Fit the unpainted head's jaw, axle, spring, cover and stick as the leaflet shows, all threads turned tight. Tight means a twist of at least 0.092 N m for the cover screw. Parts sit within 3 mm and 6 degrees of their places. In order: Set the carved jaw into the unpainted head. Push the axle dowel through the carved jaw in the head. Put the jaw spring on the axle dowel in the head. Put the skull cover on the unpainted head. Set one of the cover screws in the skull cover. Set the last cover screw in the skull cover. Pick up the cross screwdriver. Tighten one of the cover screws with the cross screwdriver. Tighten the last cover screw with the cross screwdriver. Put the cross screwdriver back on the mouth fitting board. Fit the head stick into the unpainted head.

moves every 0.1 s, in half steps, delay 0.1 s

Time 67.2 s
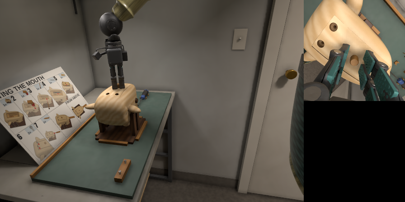C525 R462562444499600500479500598030e556431462

R523444446501522503500e522450481
R537478410501536506500e505444467
R541498398500542507500
R537508395500544507500
R534526400501548506500e447442424
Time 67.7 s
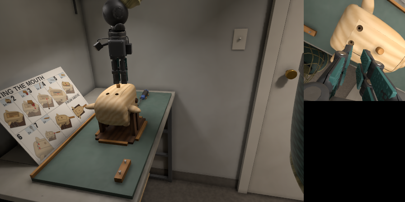C525 R469553427495600501504499600019e559418455

R526544405503548507500e422452408
R513560418503546507500
R501570433503544507500e394490399
R496578445503542507500e398520422
R493586448503540507500e393534418
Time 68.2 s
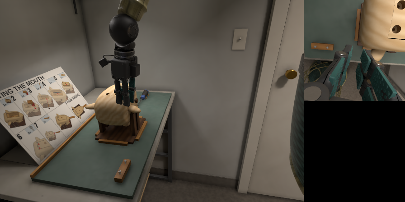C525 R474566404490599507545498589019e536407429

R491586451504538505500e395542412
R491586448504540505500e409560438
R490586446503540507500e424578467
R490590446505542508500e435598498
R492580454504536505500
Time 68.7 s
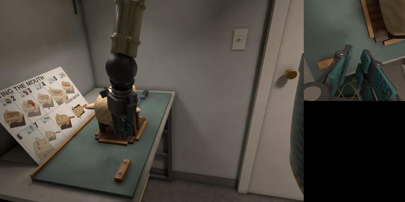C525 R471590389489598514575499566019e510421412

R495542478502520504500
hold
hold
hold
hold
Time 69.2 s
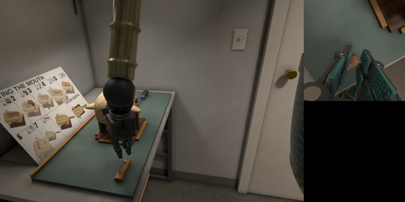C525 R471600383489598518585500553019e503433412

hold
hold
R501516496
R501532496
R499532497
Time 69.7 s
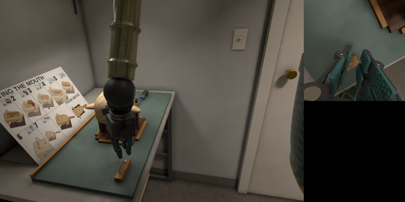C525 R471602383489598518585500553020e502435412

R499522497
R501510498
R503502499
hold
R500500500500500500481
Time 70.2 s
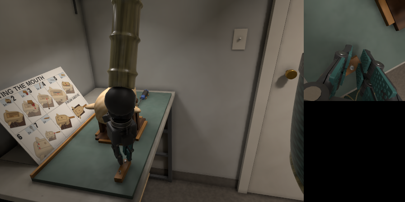C525 R471607383489598518585500553019e500440412

hold
hold
hold
hold
hold
R500474500
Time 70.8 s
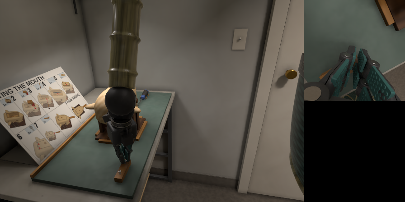C525 R471607383489598518585500553008e500440412

R499444502
R498418513
R494404527498500499500
R492392538e570410522
R490390544e581418534
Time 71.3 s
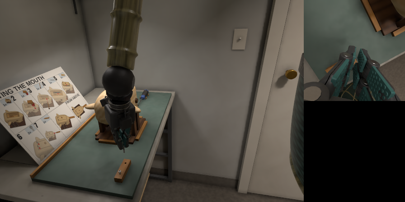C525 R470590386489598518585500553008e509424412

R490392551e586430544
R488398562e589444554
R483412577e587464564
R479430591e581484570
R477446604e574500570
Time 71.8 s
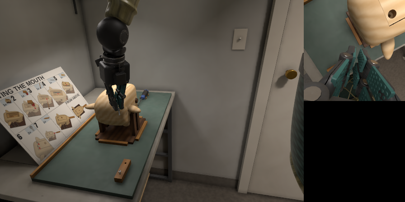C525 R467562402489598517585500553008e532407426

R477462609e562512567
R480482597e542520553
R481498581e523522539
R488520544
R496532514
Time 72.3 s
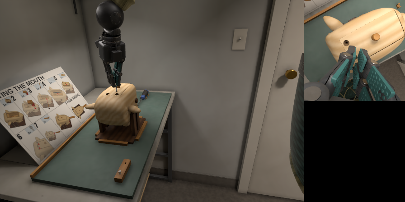C525 R461553428489598517585500553008e547410442

R498524499
hold
hold
hold
hold
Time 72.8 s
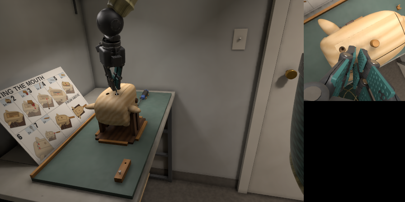C525 R460558430489598518585500553008e544413442

hold
R501502496
R501508496
R501512498
R500514500
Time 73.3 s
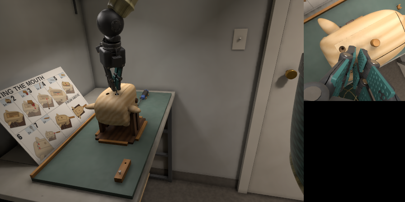C525 R461559430489598517585500553008e544413442

R499508497
hold
hold
hold
R500506500
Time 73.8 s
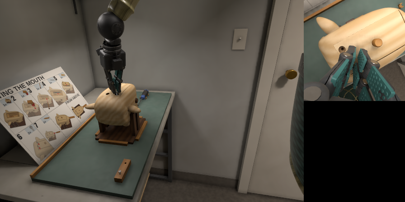C525 R461561430489598517585500553008e542414442

R500512500e497508505
hold
hold
hold
hold
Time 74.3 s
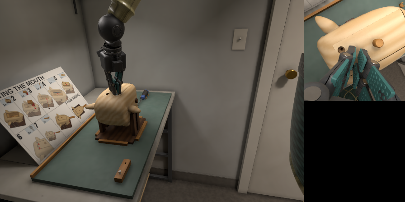C525 R461562430489598517585500553008e542415442

R498500499500500500510
hold
hold
R501500498
hold
hold
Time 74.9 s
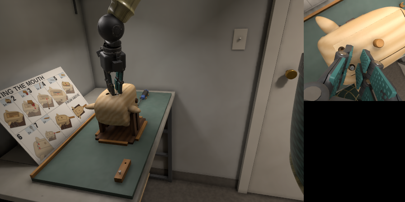C525 R460563430489598517585500553018e542415442

R502466489
R503440473e528464490
R507456438e504466472
R512496405e468476450
R510532394e439488436
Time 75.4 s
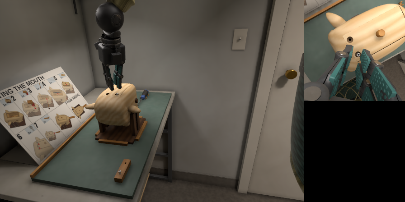C525 R462555420489598517585500553018e544409439

R509558403e426506435
R508574414e418520435
R512582419e414532434
R509582424e417538436
R510584423e419548437
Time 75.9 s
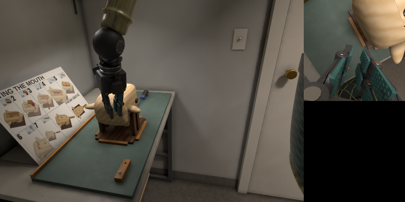C525 R465573395489598518585500553018e524411420

R510584423e423554438
R510586423e426562442
R509586424e431570448
R507578431e442568457
R506546458e468544476
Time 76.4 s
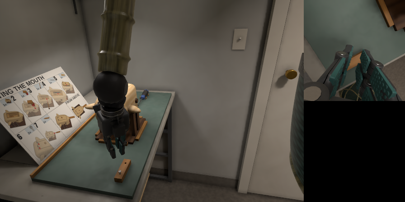C525 R467597374490598517585500553018e502427404

R503514485
hold
hold
hold
hold
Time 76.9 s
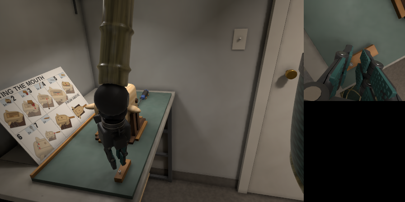C525 R467601371489598517585500553018e498433400

R501514498502500501500
R503530499
R501532498
R498522499
R500508500
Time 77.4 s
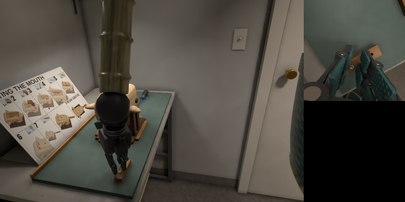C525 R467606370489598518585500553018e496438400

hold
R501500498
R500500500500500500482
R500500500
hold
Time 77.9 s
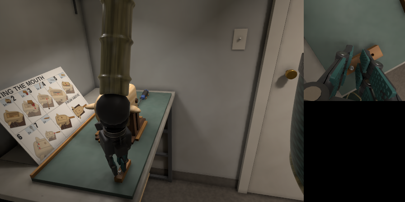C525 R468607371489598518585500553010e495439400

hold
hold
hold
R500476500
R498448503
R493428522
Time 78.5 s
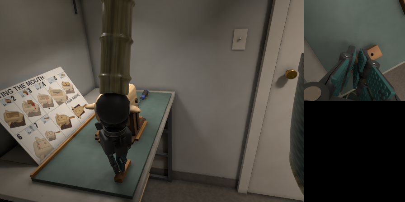C525 R468605371489598518585500553008e496437400

R489420546e550430530
R483414563e562430548
R482414572e569436555
R481412573e575442561
R479412572e576452566
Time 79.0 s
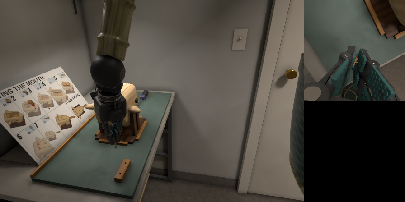C525 R464583383489598518585500553008e510419409

R477416576e575462568
R477424583e575474568
R475436589e569488567
R473442597500500500500e564496566
R473454600e555506562
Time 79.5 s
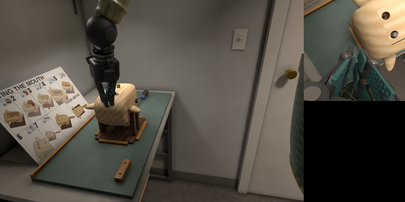C525 R458561406489598518585500553008e531410428

R470464600e545514556
R474482588e531522544
R479500572e515524531
R488520540e496520514
R495530511e483516501
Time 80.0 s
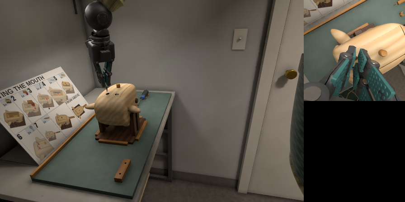C525 R451554431489598517585500553008e542415442

R499522497
R501506496
hold
hold
hold
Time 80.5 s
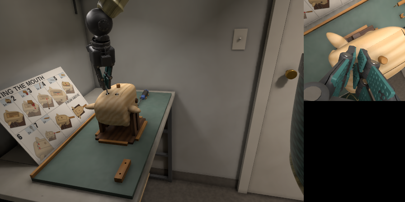C525 R451558432489598518585500553008e540417442

hold
hold
hold
R499504497
R499510497
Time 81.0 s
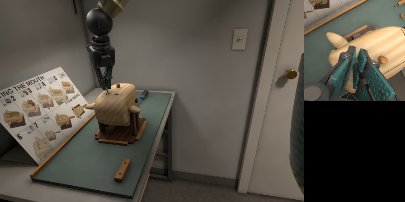C525 R451558432489598518585500553008e540417442

R499512497
R501512498
R500508500
hold
R500500500
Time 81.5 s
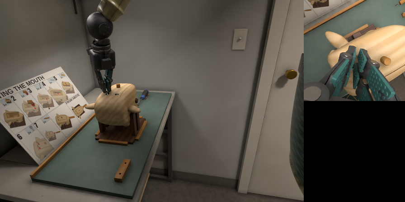C525 R451561432489598518585500553008e538418442

hold
hold
R501504498
R499510497
R498508499
hold
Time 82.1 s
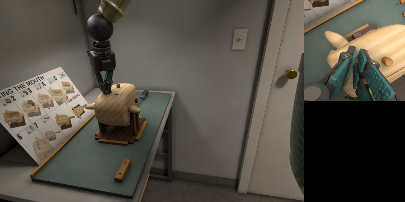C525 R451562432489598518585500553008e538418442

R500500500
hold
R500500500500500500510
hold
R498500499
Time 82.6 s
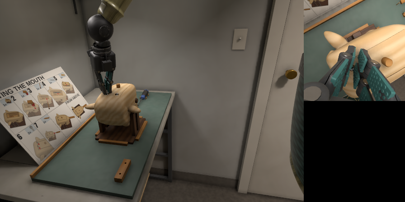C525 R450562432489598517585500553015e537419442

hold
hold
hold
R506468509500494500529e530490517
R516440523499484497500e561484535
